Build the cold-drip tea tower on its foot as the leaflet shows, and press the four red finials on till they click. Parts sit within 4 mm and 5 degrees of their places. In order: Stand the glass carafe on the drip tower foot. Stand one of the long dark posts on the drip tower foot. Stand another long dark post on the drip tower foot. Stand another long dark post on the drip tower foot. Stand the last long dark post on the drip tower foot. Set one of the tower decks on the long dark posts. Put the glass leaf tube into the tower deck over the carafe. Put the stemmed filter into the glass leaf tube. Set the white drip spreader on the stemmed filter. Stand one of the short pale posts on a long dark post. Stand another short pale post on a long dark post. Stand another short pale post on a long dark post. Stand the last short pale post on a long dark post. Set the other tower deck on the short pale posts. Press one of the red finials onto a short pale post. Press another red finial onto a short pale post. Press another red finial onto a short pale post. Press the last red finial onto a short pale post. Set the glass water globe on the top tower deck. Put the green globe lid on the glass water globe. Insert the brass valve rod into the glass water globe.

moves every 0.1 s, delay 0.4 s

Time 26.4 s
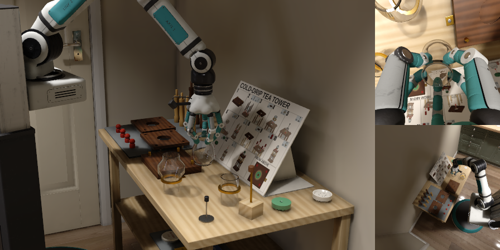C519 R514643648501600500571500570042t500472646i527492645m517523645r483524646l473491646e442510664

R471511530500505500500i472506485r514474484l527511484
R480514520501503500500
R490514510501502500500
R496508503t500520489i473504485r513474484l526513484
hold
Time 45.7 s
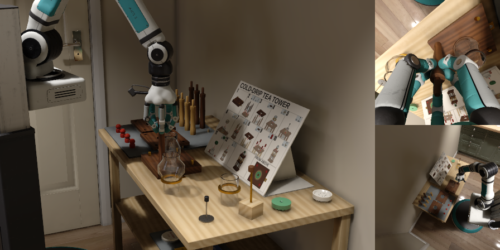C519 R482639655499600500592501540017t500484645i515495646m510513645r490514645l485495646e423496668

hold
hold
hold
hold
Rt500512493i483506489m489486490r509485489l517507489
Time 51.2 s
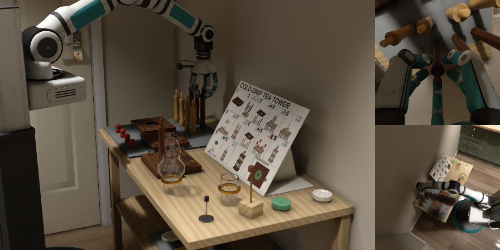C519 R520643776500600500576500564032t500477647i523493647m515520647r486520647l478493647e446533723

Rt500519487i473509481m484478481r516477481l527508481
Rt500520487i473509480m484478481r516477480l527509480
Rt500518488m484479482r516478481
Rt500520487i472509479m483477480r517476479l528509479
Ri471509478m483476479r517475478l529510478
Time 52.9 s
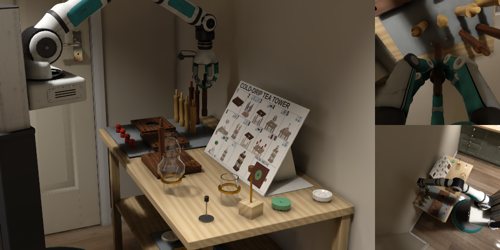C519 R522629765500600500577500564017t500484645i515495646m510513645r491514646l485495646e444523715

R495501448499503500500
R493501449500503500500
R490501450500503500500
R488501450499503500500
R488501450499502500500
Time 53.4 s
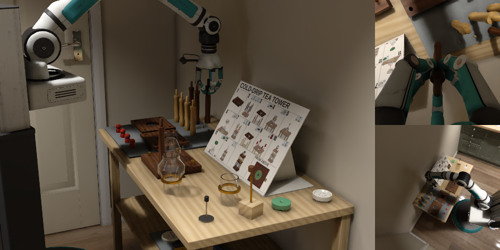C519 R524629737500600500580500561017t500484645i515495646m509513645r490514646l485495646e443515702

R488501450500502500500
R487501450500503500500
R487501451
R487502451499502500500
R487503450499502500500
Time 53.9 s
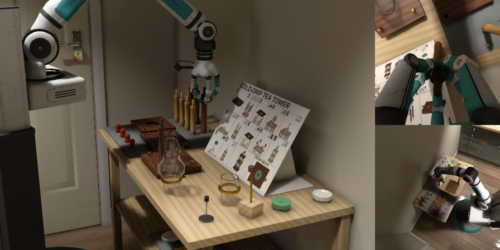C519 R519630710500600500583500556017t500484645i515495646m509513645r490514646l485495646e439507690

R488503452500502500500r517473477l530511476
R489504457500502500500
R491506464
R493508476
R495508486499501500500
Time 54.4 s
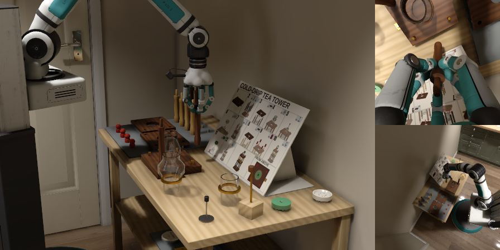C519 R512631682500600500585500553017t500484645i515495646m509513645r490513646l485495646e435502679

R498504494
R499500498
hold
hold
R499500500
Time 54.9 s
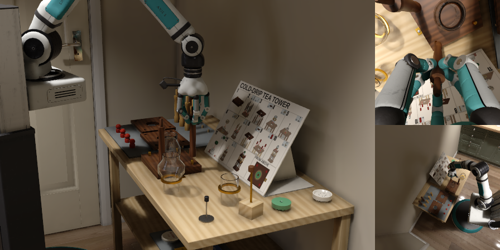C519 R508635666500600501586500551017t500484645i515496646m509514645r490513646l485495646e435502672

R498502499
R497503499
R498503499
R499504499
R499504500
R499503500
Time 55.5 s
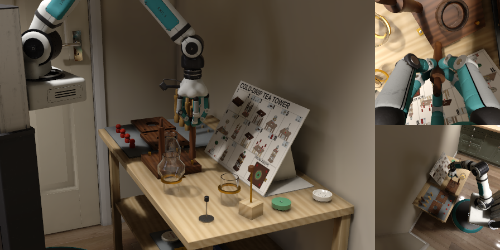C519 R508636665500600500586500551017t500484645i515496646m509514645r490513646l485495646e435503672

R499503500
R499504500
R499504500
R499503500
R499503500
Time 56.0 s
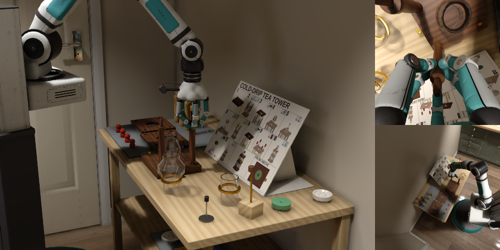C519 R508639665500600500586500551017t500484645i515496646m509514645r490513646l485495646e436504671

R499503500
R499502499
hold
R498500500
Ri470509477m483476480r517473476l531512475
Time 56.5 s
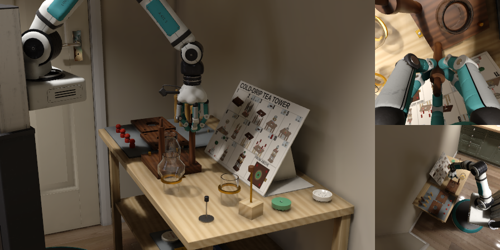C519 R508641665500600500586500551017t500484645i515496646m509514645r490513646l485495646e438505671

Rt500520487i471508479m484477481r516474478l529511477
Rt500510494i485504491m492488492r508486491l515506490
Rt500499500i500501500m499500500r500499500l501500500
Ri501500500m500501500r500501500l500499500
Rl500500499
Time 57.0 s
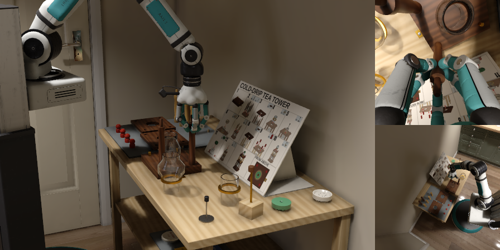C519 R508642665500600500586500551017t500484645i515495646m509513645r490513646l485495646e438505671

Rt500500499i500500499m500500499r500500499l500500499
Rt500499499i501500499m500501499r499500499l499500499
Rt500495500i505498500m503504500r497504500l495498500
R499496500500499500500t500496500i504499500m502503500r498503500l496499500
R499488500t500494501i506498501m504505501r496505501l493498501
R499478502t500492501i508497501m505507501r495506501l492497501
R500468506t500489501i510496501m507509501r494508501l490497501
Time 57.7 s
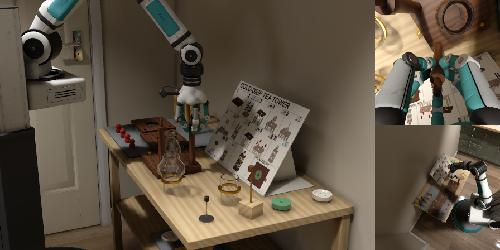C519 R508642665500600500586500551022t500482645i518495646m511516645r489516646l482494646e438505671

R500462514t500488500i511496500m507509500r493509500l490496500
R500463527500499500500t500492500m505506500r495507500
R501470539
R502481546500498501500
R502490550l499500500
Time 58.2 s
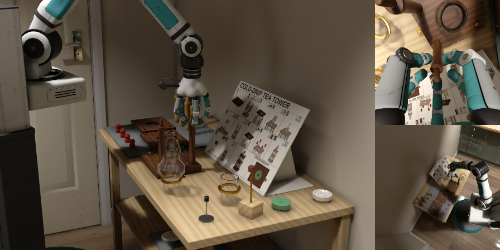C519 R508633666500600500586500551042t500471646i527491647m517524646r483523647l472491647e433501672

R502497552501498500500
R502500552501497500500
R502502552
R502502552501498500500
R502501552501497499500
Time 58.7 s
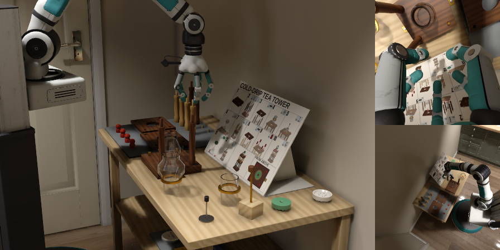C519 R509620688499600499585501553058t500463646i535489646m521530646r478530647l465488647e427498681

R502501551501497499500
R502501551500497500500
R502501551500497500500
R502502552501498500500
R502502552501498500500
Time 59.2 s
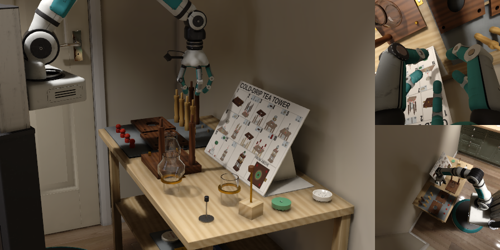C519 R511621717500600500582500557058t500463646i535489646m521530646r478530647l465488647e430501692

R502501551501497500500
R502501551
R502501551501498500500
R503502551501498499500
R503504551501498499500
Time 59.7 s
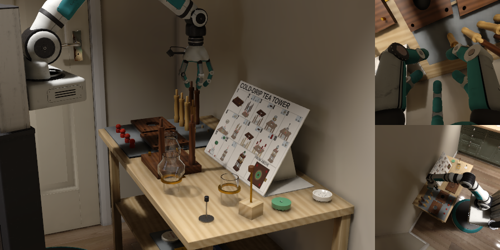C519 R512622746500600499579501561058t500463646i535489646m521530646r478530647l465488647e435508704

R502507548
R502511542500499500500
R501514532500499500500
R501515518501499500500
R501511507
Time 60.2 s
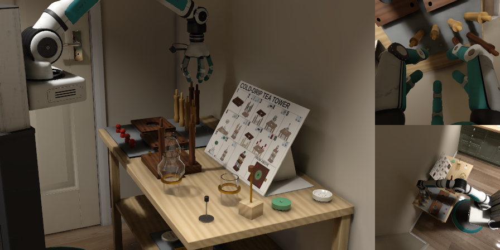C519 R513624775500600500577500564058t500463646i535489646m521530646r478530647l465488647e439520719

R500505501
hold
hold
hold
hold
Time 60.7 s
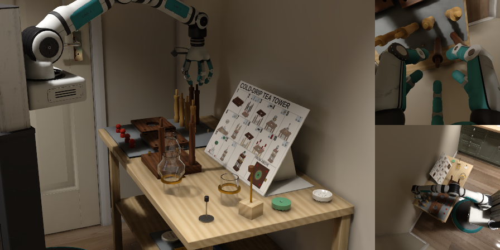C519 R514631790499600499576501566058t500463646i535489646m522530646r478530647l465488647e442533728

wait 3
R501507498t500502500i498501500m499498500r502497500l503501500
R501517497t500506500i494502500m497495500r504494500l506502500
R500524497t500509500i491503500m495493500r506492500l509503500
R500525498t500510500i490503500m493491500r507491500l510504500
R500521498t500511500i489503500m493491500r507491499l511504500
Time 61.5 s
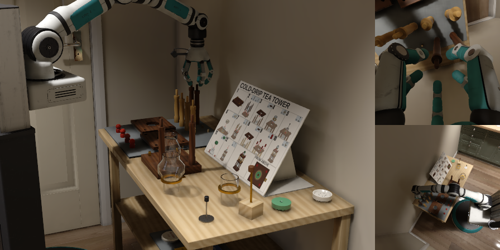C519 R514632790500600500576500566058t500463646i535489646m522530646r478530647l465488647e442533728

R500516498t500511500i489504500m493491500r507490499l511504500
R500507499501500499500t500509500i493502500m497496500r503495500l505502500
R499501499t500504500i495502500m497496500r503496500l506502500
R499499498t500504498i493502496m495494496r504494496l508502496
Rt500515491i478507485m486481486r514481485l523507485
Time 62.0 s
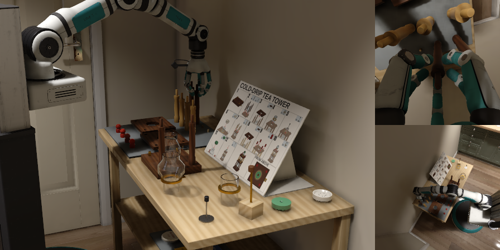C519 R515644790499600500576501566030t500477646i523493647m514519647r487518647l478493647e444538729

R500499499t500524483i467511473m480472474r521472473l532510473
Rt500522485i469510476m481474477r519474476l530510476
Ri469510475m481474476r519474475l530510475
Rt500523484i467511473m480472474r521472473l532511474
R500498498t500524482i466511471m479471472r521471471l533511472
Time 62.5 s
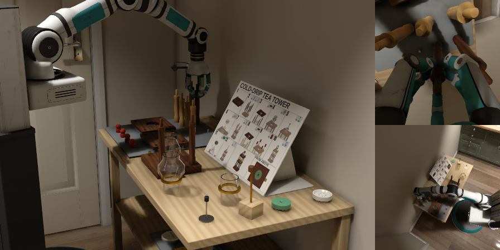C519 R515646790500600500575499566017t500484645i516495646m510514645r490513645l485495646e444539729

R500491498
R500482498
R501472494t500525482i465511470m478470470r522470469l534512470
R504466486t500525481i464511469m478470469r522469468l535512469
R510468473
R514475461
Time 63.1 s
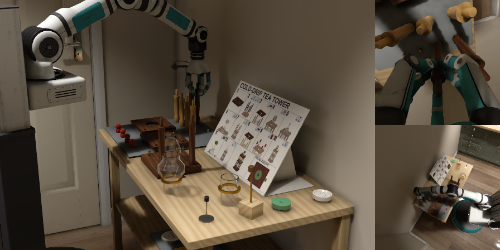C519 R515643790500600500575499566016t500485645i516495645m510514645r490513645l486495645e444538729

R517485454t500526481i463511468m478469468r523469467l535512468
R517493451l536512468
R514498449
R510500448499500500500
R502500448
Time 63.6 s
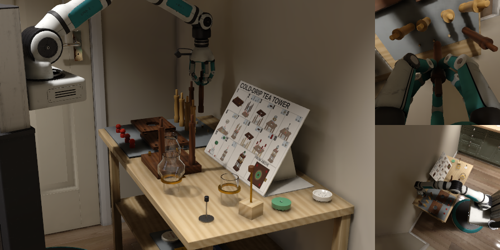C519 R520629776501600501576499566016t500485644i516495645m510514645r490513645l485495645e443527722

R494501449
R485501451
R478501453
R471501457
R466501460
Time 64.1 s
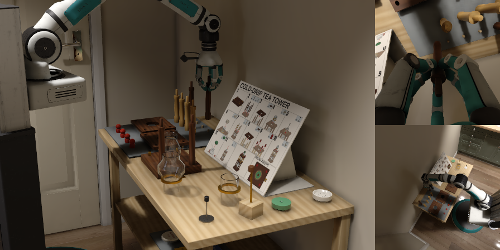C519 R525629749500600500575500566016t500485644i516495645m510514645r491513645l486496645e444519709

R464501462
R463501463
R463501463
R463501463
R463501463
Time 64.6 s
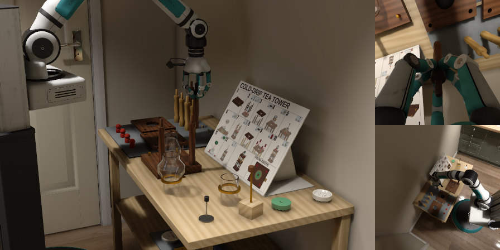C519 R510630725501600500575499566016t500485644i516495645m510513645r491513645l486496645e436506697

R463501463
R463501463
R463503464
R466505467m477470468l535512469
R471506471
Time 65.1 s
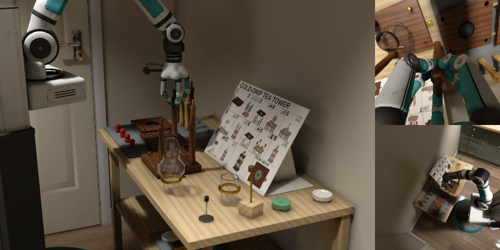C519 R490631704501600500575499566016t500485644i515495645m510513645r491513645l486496645e422496687

R479507479
R487508487
R495505494
hold
hold
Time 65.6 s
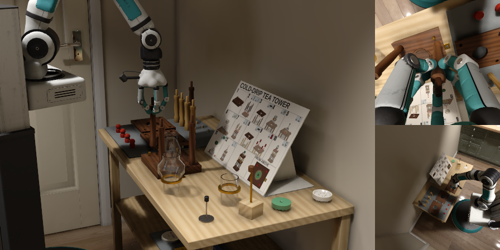C519 R472634687501600500575499566016t500485644i515495645m510514645r490513645l485496645e411490680

hold
hold
hold
R499500500
hold
R499500500
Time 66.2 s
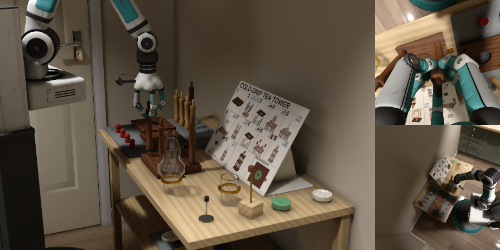C519 R470635685500600500575500566016t500485644i515495645m510514645r490513645l485496645e411490679

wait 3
R500502500
R501504500
R501505500
R500504499
R500504499
R500504500i464512468r523468466
R500504500
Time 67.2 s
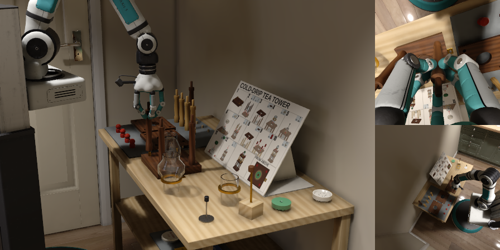C519 R470637685500600500575500566016t500485644i515495645m510514645r490513645l485496645e412491679

R499504499
R499504499
R499504500
R500503500
R500503499
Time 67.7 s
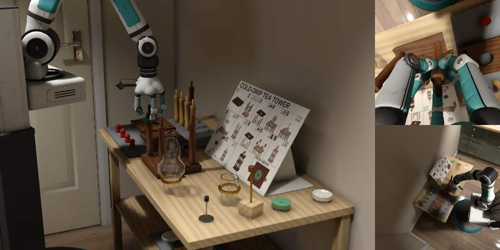C519 R471639685500600500575500566016t500485644i515495645m510514645r490513645l485496645e415492680

R499503499
R499502500
hold
hold
R500499500
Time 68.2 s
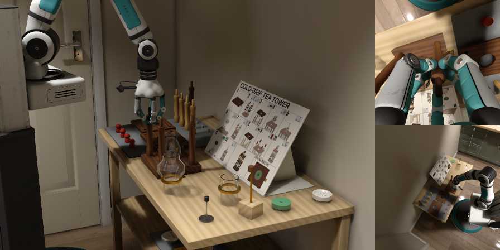C519 R471642685500600500575500566016t500485644i515495645m510514645r490513645l485496645e417493680

hold
hold
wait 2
R499501499t500514491i479507486m487482486r513481485l520507487
R499501499500499500500t500499500i499500500m500499500r500499500l501500500
Ri501500500m500501500r500501500l499500500
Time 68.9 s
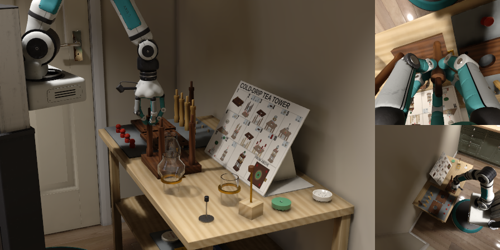C519 R471642685500600500575500566016t500485644i515495645m510514645r490513645l485496645e417493680

hold
Rt500500499i500500499m500500499r500500499
Ri500500499m500500499r500500499l500500499
hold
R499494500t500496500i503499500m502503500r498503500l497499500
R500486500t500490502i509497501m506508501r494508501l490496501
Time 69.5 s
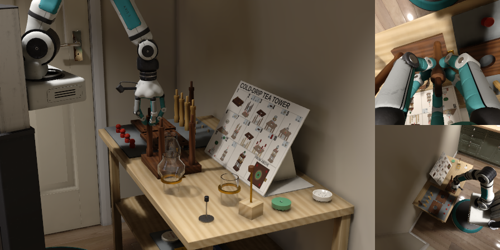C519 R470642685500600500575500566021t500483645i518495646m511516646r489515646l483495646e417493680

R501474503500499500500t500486502i513496501m508510501r492511501l486495501
R502465507500498500500t500486501i513496501m508511501r492511501l486495501
R505462518500497500500i510497501m506508501r494508501l490497501
R509465530500496500500t500495500
R513475540500495501500i503499500
R515485546500493501500
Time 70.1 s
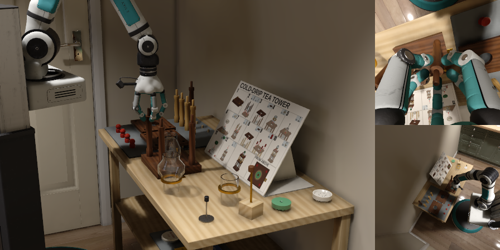C519 R471636686500600500575500567038t500473646i525492646m516522646r484521646l475492646e412491680

R517494548501492500500
R516499549501492500500r500501500
R516502549501492500500
R516502549501491500500
R516502549501490500500
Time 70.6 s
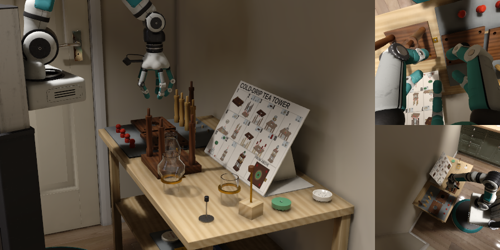C519 R476621703500600499568501573057t500463646i535489646m522530647r479529647l465489647e405489683

R516502549501490500500
R516502549501490500500
R515501549501490500500
R515501548501490500500
R516501548501490500500
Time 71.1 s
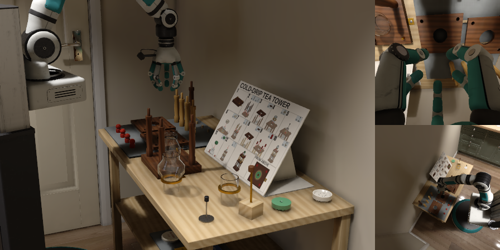C519 R485621731500600499555501583058t500463646i535489646m522530647r479530647l465489647e416494694

R516502548501490499500
R516502549501490499500
R516501549501491500500
R516501548501492500500
R515503548501493500500
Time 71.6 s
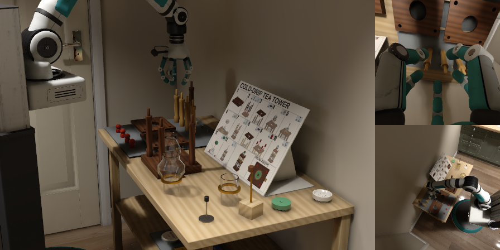C519 R494622759499600499538501593058t500463646i535489646m522530647r479530647l465489647e426504708

R515505548501494499500
R514509543501495499500
R512512537501495500500
R509514524
R504514513501498499500
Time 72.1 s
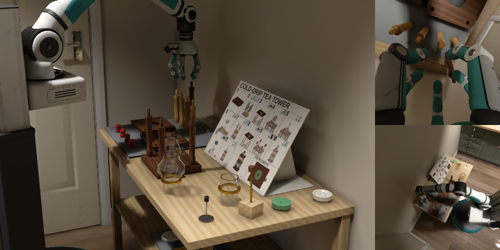C519 R503624786499600499522501597058t500463646i535489646m522530647r479530647l465489647e434520724

R501509504
hold
R500499498500500500500
hold
hold
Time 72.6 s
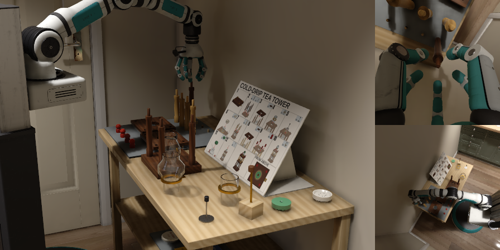C519 R509631804499600499515501599058t500463646i535489646m522530647r479530647l465489647e440539734

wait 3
R500498498
hold
hold
R500499498
hold
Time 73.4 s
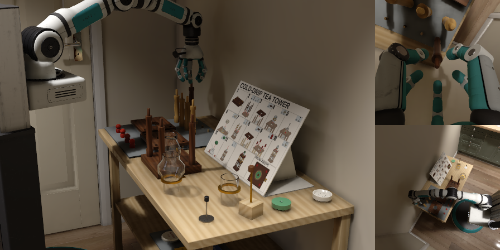C519 R509632804500600499515501599058t500463646i535489646m522530647r479530647l465489647e440539735

R500502498t500502500i498500500m498498500r502497500l503501500
R499510498t500506500i494501500m496495500r504495500l507502500
R499518498501500500500t500509500i491503500m494492500r505492500l510503500
R500524498t500510500i490503500m494491500r506491500l511503500
R500524498t500510500i489504500m493491500r507490500l511504500
R499520498t500511500i489504500m493490499r507490499l511504499
R499513499t500509500i490503500m496495499r504495499l506502499
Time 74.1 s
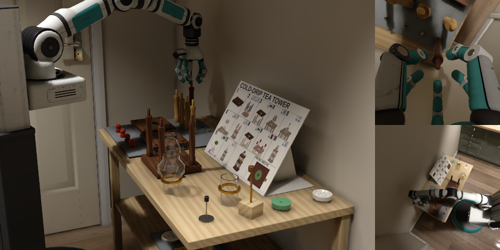C519 R509634804500600499515501599053t500465646i533489646m520528647r480528647l468490647e440540735

Rt500505500i495502499m497495499r503495499l505501499
Rt500502499i496501498m497496498r503496498l505501498
Rt500511493i483505489m489485489r511485489l519506489
Rt500520487i472509480m482476480r518476480l529510479
Rt500520487i472510479m482476479r518476479l529510478
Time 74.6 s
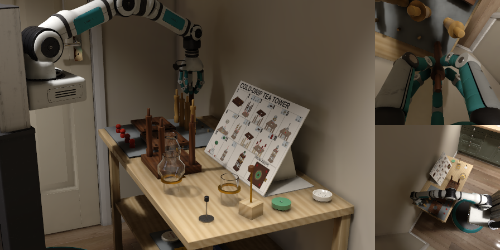C519 R509645804500600500515500599022t500482647i518494647m511515647r489515647l483495647e442545736

Rt500521486i471510477m481475477r518475477l530511476
Rt500521485i470510476m480475476r519475476l531511475
Rt500522485m480474475r519474475l531511474
R500496498t500522485i468511475m479473474r520473474l532511473
R500489498t500523483i468511473m478472472r521472472l533511471
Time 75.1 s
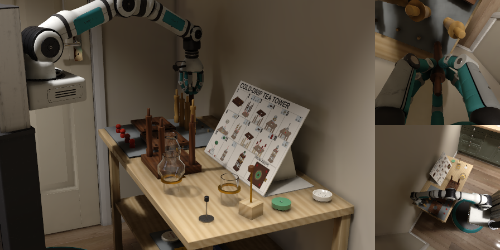C519 R509646804500600500515500599017t500484645i516495646m510513645r490513645l485495646e442545736

R501480497
R504471493i467511473
R509466486500501500500t500524483i466511472m477471470r521471471l534512470
R518468475500502500500t500524482i465512470m476470468r522470469l535512468
R525476466500503500500
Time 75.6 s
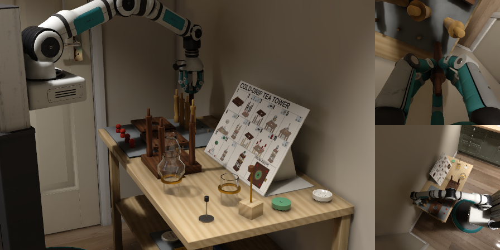C519 R509644804500600500515500599016t500484645i516495645m510513645r491513645l486495645e442544736

R529486461500504500500
R530493458500504500500t500525482
R528497456500505500500r522470468l536512468
R522499454500505500500
R514500451500505500500
